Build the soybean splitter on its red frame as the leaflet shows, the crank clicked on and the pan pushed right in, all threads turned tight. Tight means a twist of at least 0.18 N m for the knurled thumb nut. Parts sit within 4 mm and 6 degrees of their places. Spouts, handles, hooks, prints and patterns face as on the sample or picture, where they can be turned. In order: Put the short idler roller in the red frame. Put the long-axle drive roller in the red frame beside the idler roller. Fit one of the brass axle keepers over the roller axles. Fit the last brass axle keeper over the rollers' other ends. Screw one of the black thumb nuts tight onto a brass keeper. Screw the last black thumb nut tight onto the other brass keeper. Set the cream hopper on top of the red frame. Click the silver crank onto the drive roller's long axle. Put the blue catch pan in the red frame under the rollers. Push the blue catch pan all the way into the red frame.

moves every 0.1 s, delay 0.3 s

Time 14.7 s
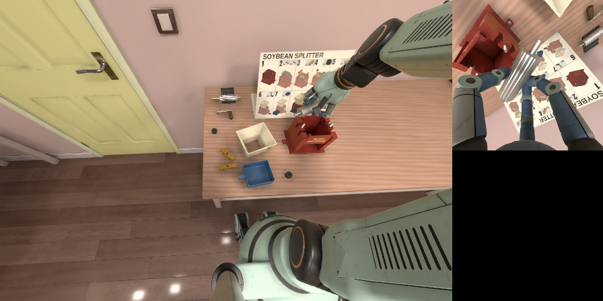C562 R577602350497592539465462586018t500458646i504501647m495501647e552503251

R515513501501508503500
R507506500500504501500
hold
hold
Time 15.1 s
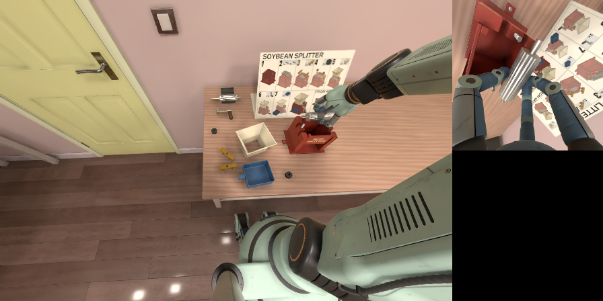C563 R590612351497590543493457590018t500458646i504501647m495501647e557505260

hold
hold
R499507500500500499500
R499514501500500498500
R499517501
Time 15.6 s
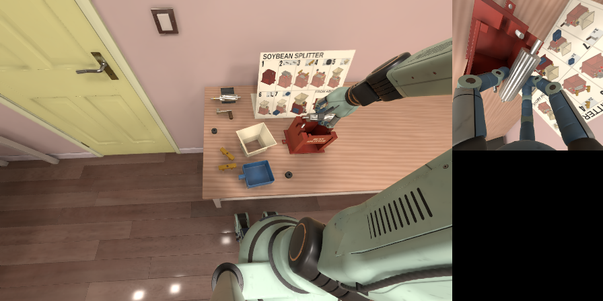C562 R591613351498590543495457590018t500458646i504501647m495501647e558506262

R500517500
R500516500
R500512499
R500506499
